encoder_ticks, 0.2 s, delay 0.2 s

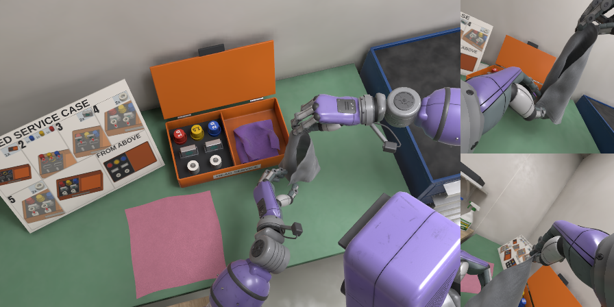R joints 133 61 -114 115 1 16 96, 475 -47 350, 27 64 -72, 28 66 69, 0, tips 14 41 125, 24 48 125, 7 49 126, -10 43 56. L joints 34 33 -45 137 -3 -59 103, 427 -17 174, 34 -79 -50, -94 -32 -14, 28, tips 15 -25 124, 21 -69 125, 4 -68 126, -13 -69 122. Torso joints 493. Base. Camera 69 255 1300, 39 -13 -91, -38 -93 -3
3557,2738,746,3358,2065,2225,3143,0,14,41,125,24,48,125,7,49,126,-10,43,56,2435,2427,1531,3611,2017,1371,3225,28,15,-25,124,21,-69,125,4,-68,126,-13,-69,122,493,0,0,2048

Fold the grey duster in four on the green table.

3557,2738,746,3358,2065,2226,3143,0,17,59,118,21,40,121,5,40,121,-10,43,56,2440,2432,1538,3640,2031,1342,3222,28,15,-25,124,21,-69,125,4,-68,125,-13,-69,122,493,0,0,2048
